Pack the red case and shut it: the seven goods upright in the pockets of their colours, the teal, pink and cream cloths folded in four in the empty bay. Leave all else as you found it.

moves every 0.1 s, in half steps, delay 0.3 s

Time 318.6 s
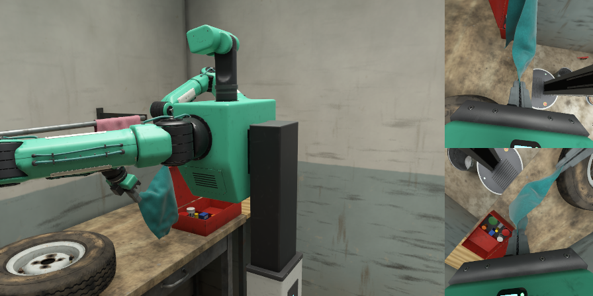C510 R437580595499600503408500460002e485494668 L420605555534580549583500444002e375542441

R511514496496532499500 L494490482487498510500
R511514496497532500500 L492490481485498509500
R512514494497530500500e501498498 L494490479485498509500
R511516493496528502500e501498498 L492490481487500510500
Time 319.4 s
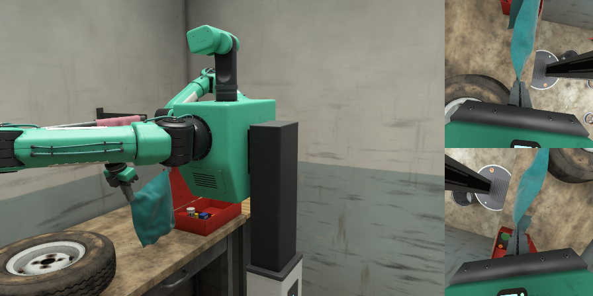C510 R441587593500600495400500506002e485495669 L416601546520593531584500445002e374535443

R508514496499524502500 L499490494488500508500e490478525
R509514495499524502500 L502490494488498508500
R509514495500524500500 L502490494488498508500
R509514495500524500500 L501490496489500507500
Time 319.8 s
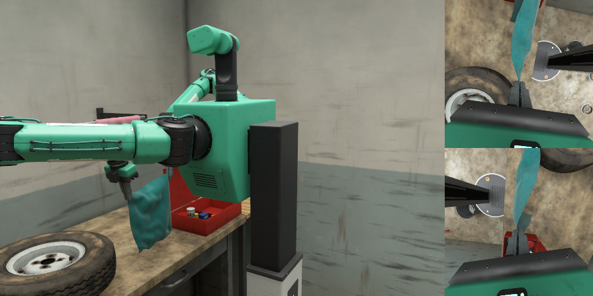C510 R443591592498600493404500528002e485496669 L415599543513597520584500446002e373532447

R508512496499522502500e494498495 L501490498489500507500
R508512496499518502500e495498496 L503490497491498505500
R507506498500510500500 L503494497495498503500
R504500498500504500500
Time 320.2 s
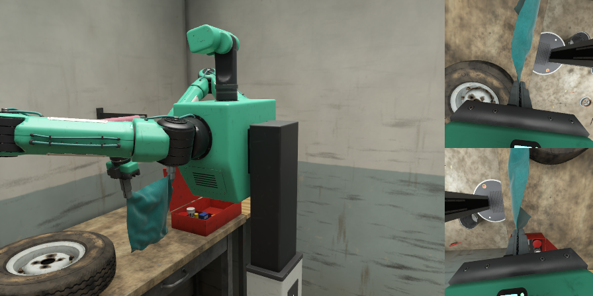C510 R444594591496600493411500545002e483496668 L414597542507599512584500446002e371527453

R501498498 L503498500
hold
hold
hold
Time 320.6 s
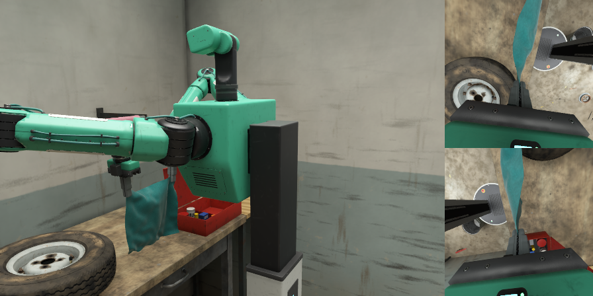C510 R445596590495600493415500553002e482495667 L414596542505600508585500447002e370526456

hold
hold
hold
hold
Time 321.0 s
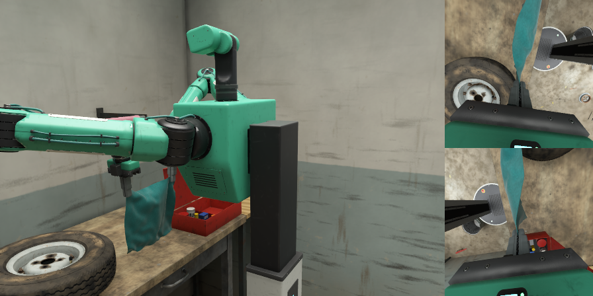C510 R445596590495600493415500553002e482495667 L414596542505600508585500447002e370526456

hold
hold
hold
hold
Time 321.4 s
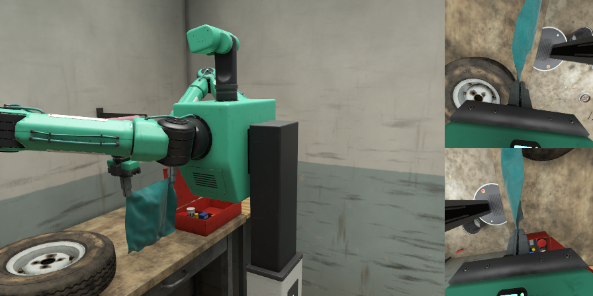C510 R445596590495600493415500553002e482495667 L414596542505600508585500447002e370526456

hold
hold
hold
hold
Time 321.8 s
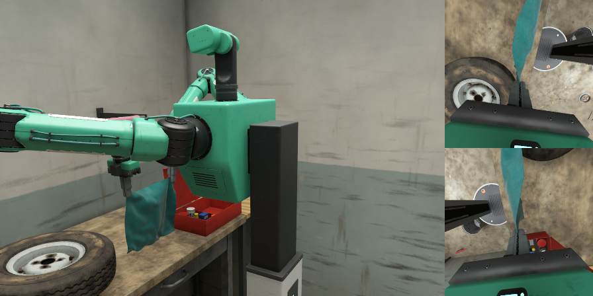C510 R445596590495600493415500553002e482495667 L414596542505600508585500447002e370526456

hold
hold
hold
hold
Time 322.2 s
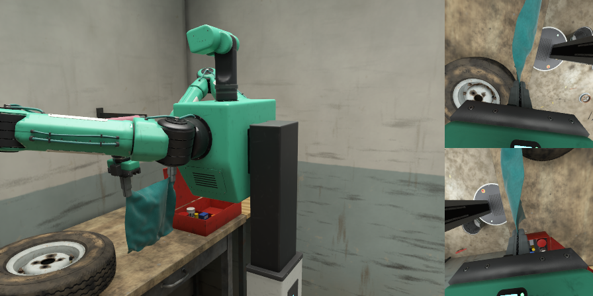C510 R445596590495600493415500553002e482495667 L414596542505600508585500447002e370526456

hold
hold
hold
hold
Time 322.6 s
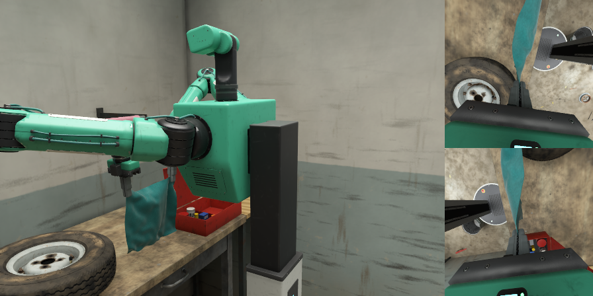C510 R445596590495600493415500553002e482495667 L414596542505600508585500447002e370526456

hold
hold
B498500500
B489500500
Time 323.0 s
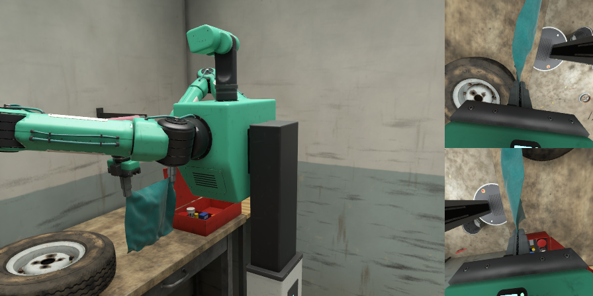C510 R445596590495600493415500553002e482495667 L414596542505600508585500447002e370526456

B476500500
B467500500
B469500500
B480500500
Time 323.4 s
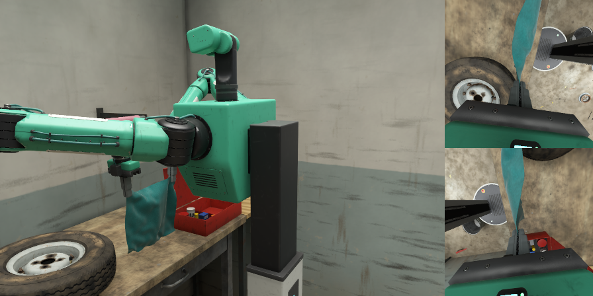C510 R445596590496600493415500553002e484495666 L414596541505600508585500447002e371526455

hold
hold
hold
hold
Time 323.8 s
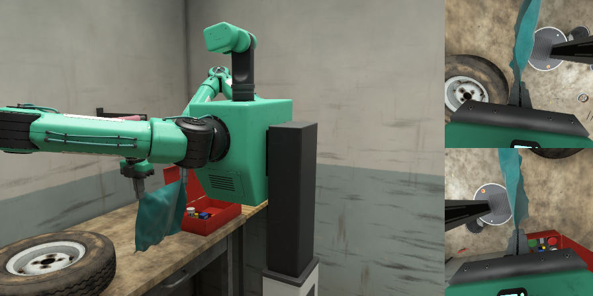C510 R459595581494600493415499553002e494495659 L428595533504600508585501447002e382525449

hold
hold
hold
hold
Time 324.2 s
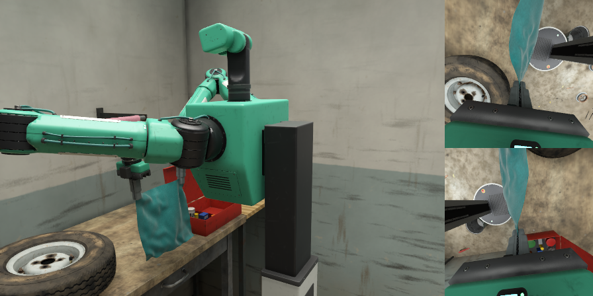C510 R455597584496600492415501553002e494496660 L424597535505600507585499447002e381526449

hold
hold
hold
hold
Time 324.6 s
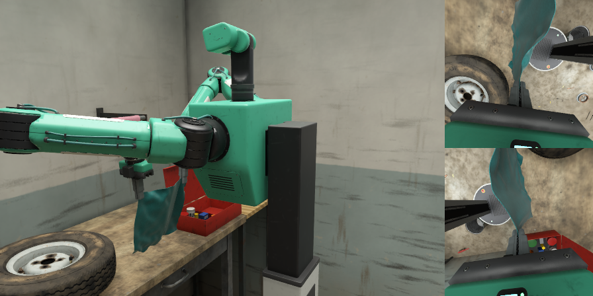C510 R457596582495600493415500553002e494495660 L426596534504600508585500447002e382526449

hold
L503498500
hold
hold
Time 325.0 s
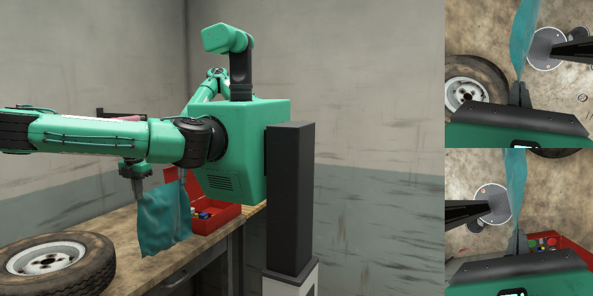C510 R456596583495600493415500553002e494495660 L426596534505600508585500447002e381526449

hold
hold
hold
hold
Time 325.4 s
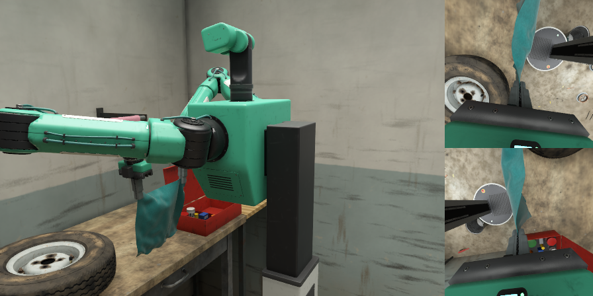C510 R456596583495600493415500553002e494495660 L426596534505600508585500447002e382526449

hold
hold
hold
hold
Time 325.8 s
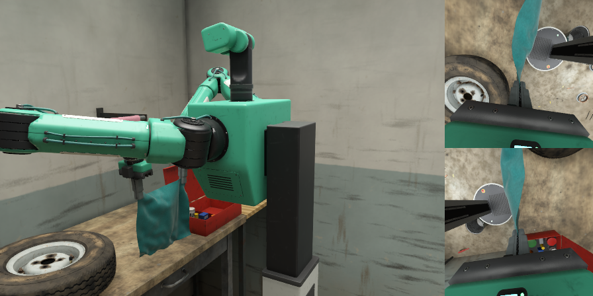C510 R456596583495600493415500553002e494495660 L426596534505600508585500447002e382526449

hold
hold
hold
hold
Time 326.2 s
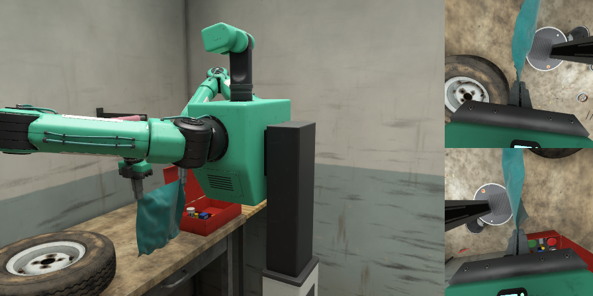C510 R456596583495600493415500553002e494495660 L426596534505600508585500447002e382526449

hold
hold
hold
hold
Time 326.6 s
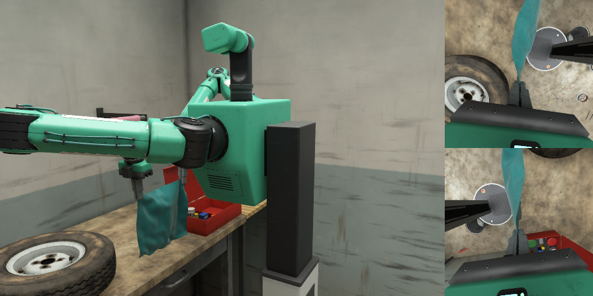C510 R456596583495600493415500553002e494495660 L426596534505600508585500447002e382526449

hold
hold
hold
hold
